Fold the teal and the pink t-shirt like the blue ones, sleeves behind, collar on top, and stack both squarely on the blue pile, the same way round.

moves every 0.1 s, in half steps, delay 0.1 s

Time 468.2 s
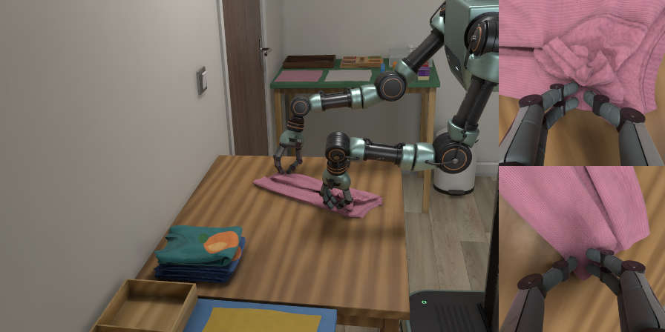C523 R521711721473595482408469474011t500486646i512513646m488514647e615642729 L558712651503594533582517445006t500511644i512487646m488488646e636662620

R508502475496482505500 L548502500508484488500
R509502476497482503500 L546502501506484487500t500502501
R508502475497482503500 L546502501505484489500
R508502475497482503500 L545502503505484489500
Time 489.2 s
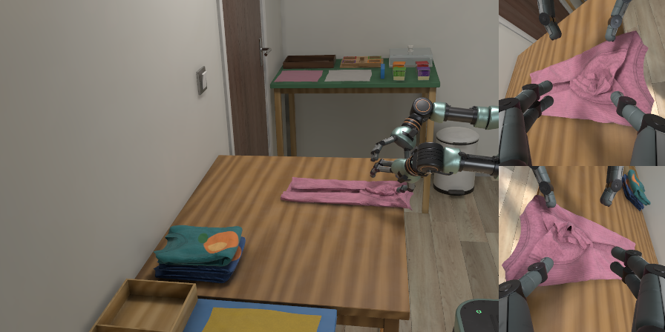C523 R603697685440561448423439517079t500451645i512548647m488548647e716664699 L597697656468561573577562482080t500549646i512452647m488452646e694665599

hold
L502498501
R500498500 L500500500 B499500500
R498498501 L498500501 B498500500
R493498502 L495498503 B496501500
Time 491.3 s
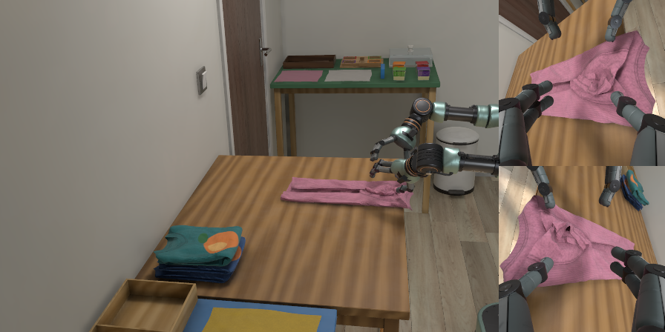C523 R603697685440560448423439518079t500451645i512548647m488548647e716662701 L597697656469560573577561482080t500549646i512452647m488452646e693661597

R469498512 L470498510500498500500 B483504498
R469498512 L470498510 B483504498
R472496508 L474498509 B484504498
R472496508 L474496511 B485504498
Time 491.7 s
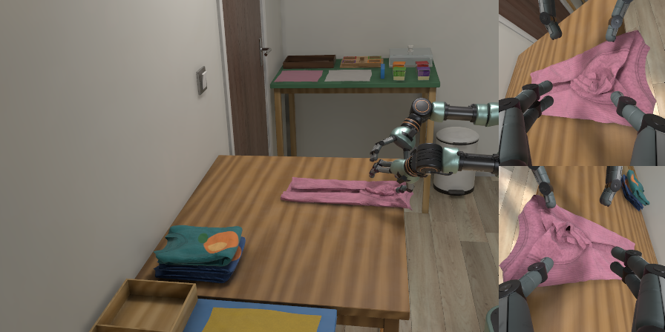C523 R603697685440560447423439518079t500451645i512548647m488548647e716660701 L597697656469560573577561483080t500549646i512452647m488452646e693660596

R474500509 L474498509 B486503498
R476498510500498500500 L477498508 B487503498
R476498510 L479498508500498500500 B487503498
R481496507 L481496507 B488503499
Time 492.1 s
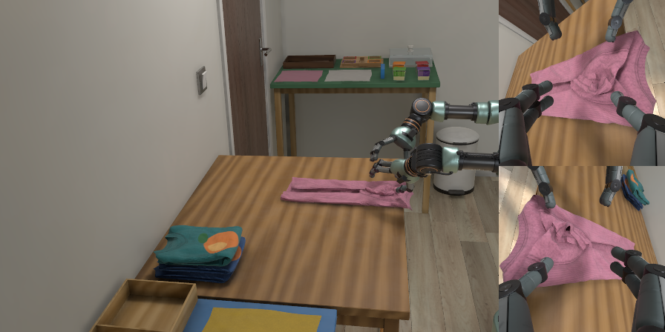C523 R603697685440560447423439517079t500451645i512548647m488548647e716657701 L597697656469560573577561482080t500549646i512452647m488452646e693657595

R484498506 L484498506 B490502499
R486498504 L486496504 B491502499
R486500504 L486498504 B492502499
R488498505 L488498505 B493502499
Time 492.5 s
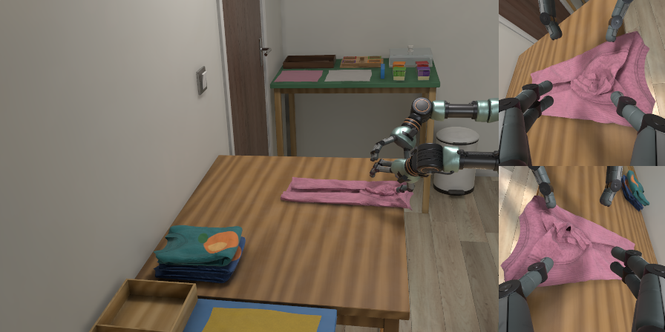C523 R603697685440560447423439518079t500451645i512548647m488548647e716655701 L597697656469560573577561483080t500549646i512452647m488452646e692655594

R493496502 L493498502 B496501499
R495496503 L498498501 B497501500
R498498501 L498498501
hold
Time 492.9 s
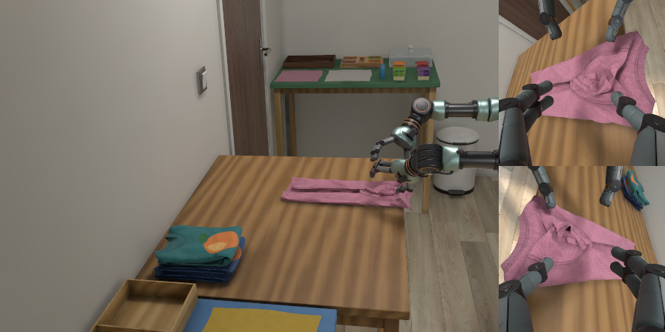C523 R603697685440560447423439518079t500451645i512548647m488548647e716654701 L597697656469560573577561483080t500549646i512452647m488452646e692654594

hold
hold
R511498497 L511498497499500502500
R520496496501502502500 L520496496
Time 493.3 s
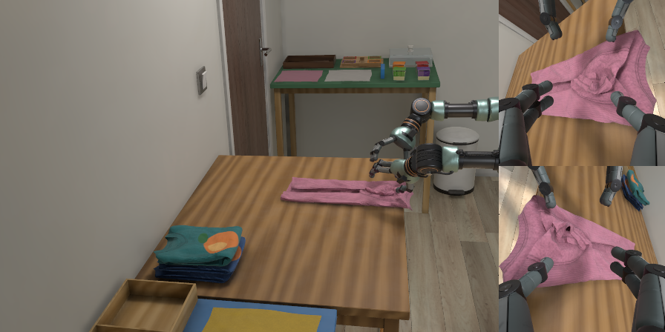C523 R603697685440560447423439518079t500451645i512548647m488548647e717654701 L597697656468560573577561483080t500549646i512452647m488452646e693654594

R531498493503502505500 L531498493499498504500
R539498489505502506500 L538498491500498506500
R545500489505502506500 L545500490500498508500
R548502487504502507500 L547500489500496508500
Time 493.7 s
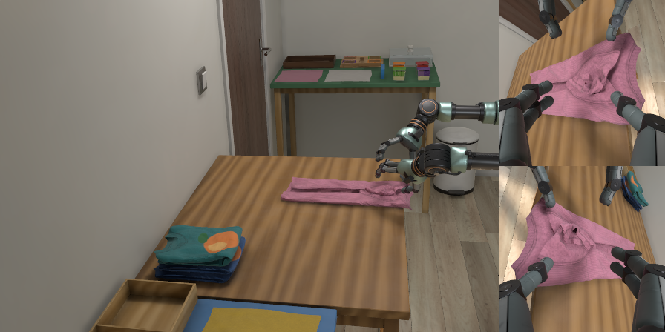C523 R609697683438560450425436517079t500451645i512548647m488548647e725659697 L603697655466559573575564483080t500549646i512452647m488452646e702658593

R550504488506504508500 L549504490497496510500
R550506488508504509500 L549506490497496511500
R548510487507504511500 L547510489498496512500
R543516488507504512500 L545516489500496515500
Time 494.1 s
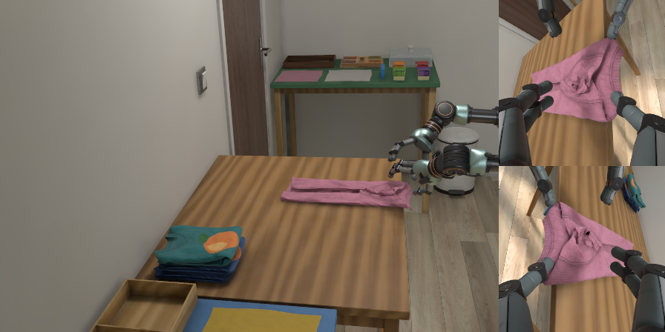C523 R619698681433558454429431516079t500451645i512548647m488548647e738663692 L613698653459558570571569484080t500549646i512452647m488452646e716662593

R534526490507504512500 L536528492500496515500
R530538492507504512500 L529538494500496515500
R523544492505504512500 L522544496500496513500
R518546495505502512500 L518546495500498513500
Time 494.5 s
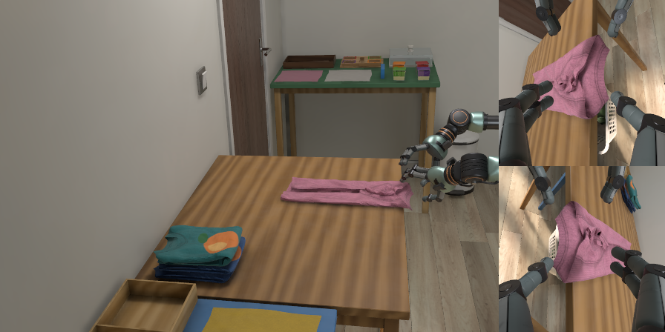C523 R626705680427554458436424515079t500451645i512548647m488548647e747664688 L619704651452554569564576486080t500549646i512452647m488452646e725664592

R509544497505502512500 L509544497500498513500
R499538498507502512500 L497538495500498513500
R485526500504502507500 L478524497500498508500
R472514504 L461514499501498504500
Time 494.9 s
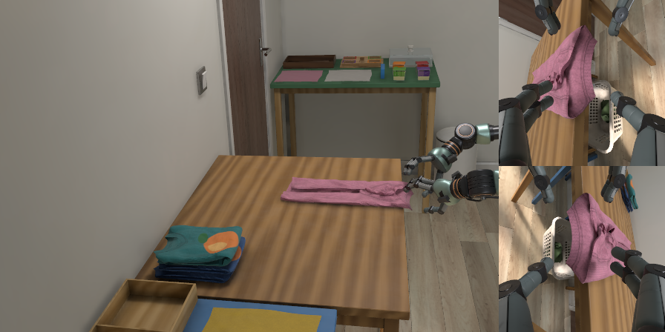C523 R627713679422549461443419513079t500451645i512548647m488548647e747664688 L620713650446549568557581487080t500549646i512452647m488452646e725664591

R465512506501500502500 L456512501
R469518505 L461518503499500502500
R478526504 L474526503
R489530503 L487530502
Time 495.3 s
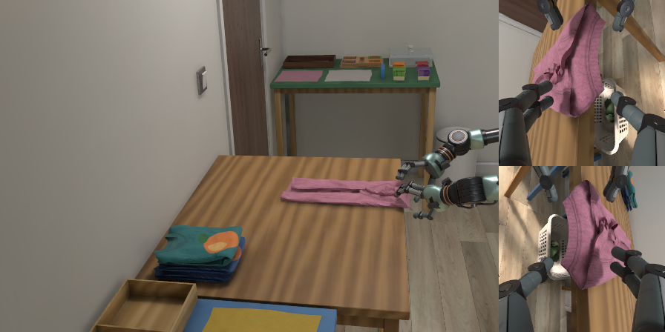C523 R620717680421548462444418512079t500451645i512548647m488548647e740663690 L611717651445548568556582487080t500549646i512452647m488452646e715663591

R495526503 L496526501
R499522502 L500520500
R499512502500502500500 L502512501
R502504501
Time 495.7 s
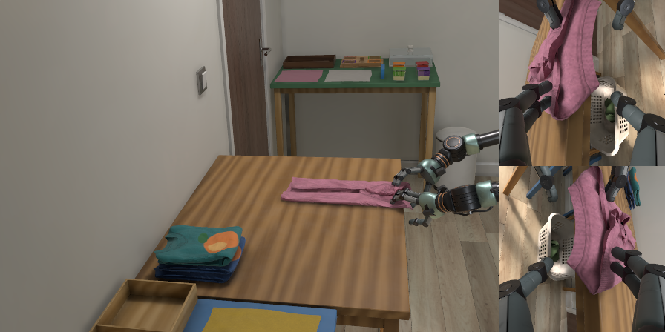C523 R618723680421548462444418512080t500451645i512548647m488548647e737662692 L610722651445548568556582487080t500549646i512452647m488452646e712662592

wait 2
Lm500502501
Rm500498500 Lm500503501
R504498499 L504498499
R507498498 L507498498m500504500
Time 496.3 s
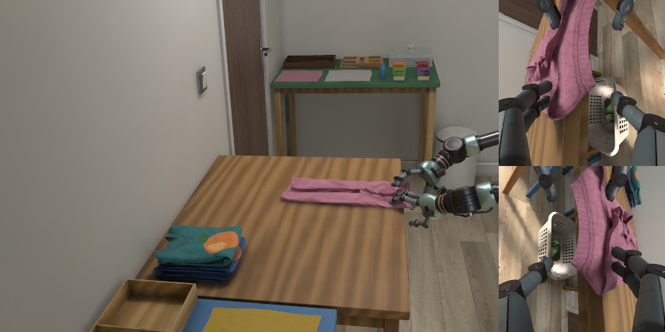C523 R618723680421548462444418513080t500451646i512548647m488549647e737662691 L610723651445548568556582487081t500549646i512452647m488450647e712662592

R509498497 L511500499m500504500
R511498497m500497500 L513500498m500505500
R511500497 L516498496
R511498497 L518498495m500506500
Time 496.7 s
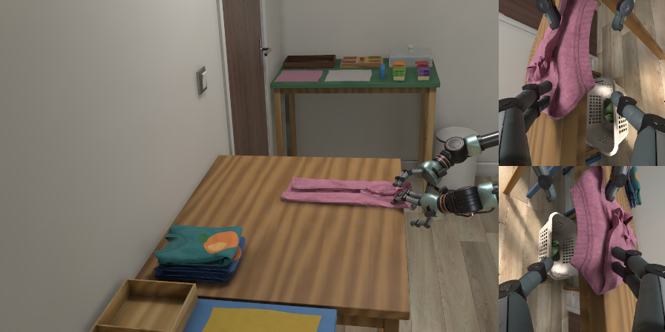C523 R620723680421548462444418513080t500451646i512548647m488549647e739663691 L612723650445548568556582487081t500549646i512452647m488450647e715662591

R514498496 L518498495
R514498496 L518500497
R512498495m500497500 L516500496m500506500
R511498497 L514500496
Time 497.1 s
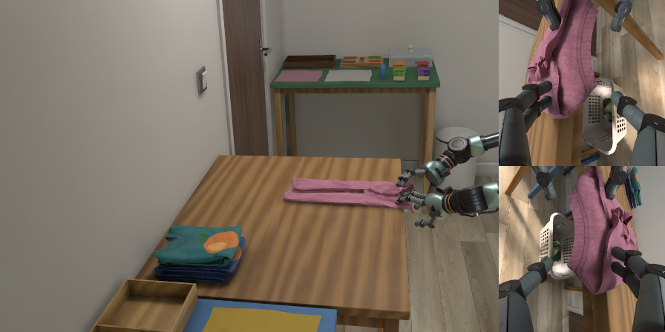C523 R622723679421548462444418513080t500451646i512548647m488548647e741663690 L615723650445548568556582487080t500549646i512452647m488451647e718663591

R509500498 L511500497m500506500
R507500498 L509500498
L507500498m500507500
hold
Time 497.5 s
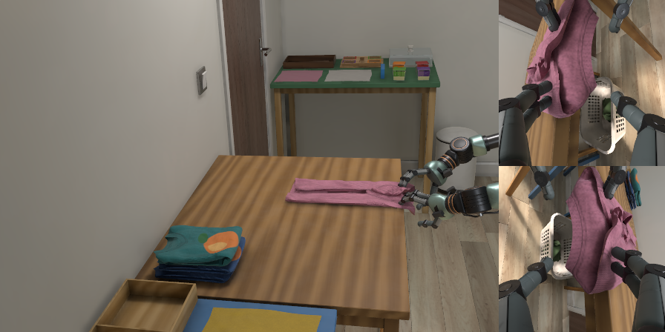C523 R624723679421548462444418513080t500451646i512548647m488548646e742663689 L617723649445548568556582487080t500549646i512452647m488451646e720663591

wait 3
R502498501
R502496501501500502500 L502498501501500502500
R500494500502500507500 L500496500503500505500
R498492499502500509500 L500492500503500509500m500507501
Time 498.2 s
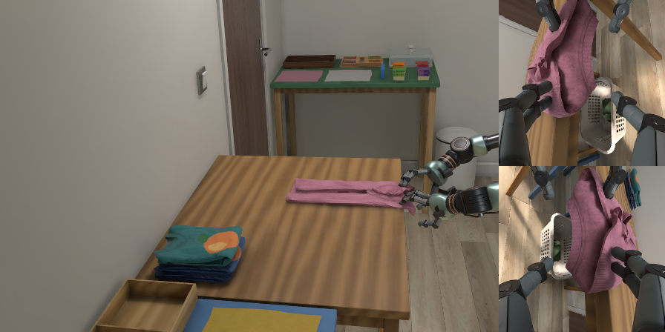C523 R624722679420547463445417513079t500451646i512548647m488548646e743663689 L617722649444547568555583488080t500549646i512452647m488452646e720664590

R496492499503498511500 L498492501503500511500
R494492500504498514500m500501500 L495494503502500513500m500504500
R493494502504500516500m500502500 L492494506504500516500m500501500
R488498505504500516500 L489496509504500516500
